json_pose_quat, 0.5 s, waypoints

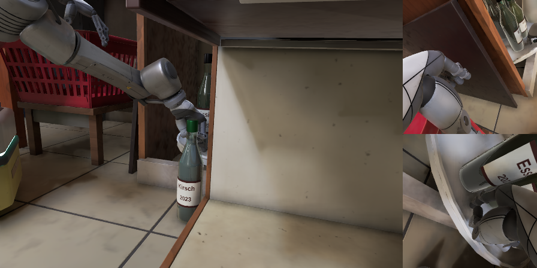R 726 -215 23, 2 -37 -93, 91 40 -13, 0, tips 27 85 102, 29 120 131, 5 44 71, -11 41 63. L 477 95 331, 0 0 -100, -100 0 0, 104, tips 9 10 133, 25 -112 135, 7 -113 135, -11 -113 131. Camera 395 -859 250, 47 85 -24, 88 -47 4
{"right": {"position": [0.726, -0.215, 0.023], "rotation": [0.110, 0.527, 0.829, -0.151], "gripper": 0.000, "thumb": [0.027, 0.085, 0.102], "index": [0.029, 0.120, 0.131], "middle": [0.005, 0.044, 0.071], "ring": [-0.011, 0.041, 0.063]}, "left": {"position": [0.477, 0.095, 0.331], "rotation": [0.000, -0.707, 0.707, 0.000], "gripper": 0.104, "thumb": [0.009, 0.010, 0.133], "index": [0.025, -0.112, 0.135], "middle": [0.007, -0.113, 0.135], "ring": [-0.011, -0.113, 0.131]}}

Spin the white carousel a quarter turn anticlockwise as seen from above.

{"right": {"position": [0.723, -0.245, 0.014], "rotation": [0.077, 0.550, 0.802, -0.220], "index": [0.030, 0.102, 0.136], "middle": [0.006, 0.044, 0.069]}, "left": {"position": [0.477, 0.096, 0.331]}}
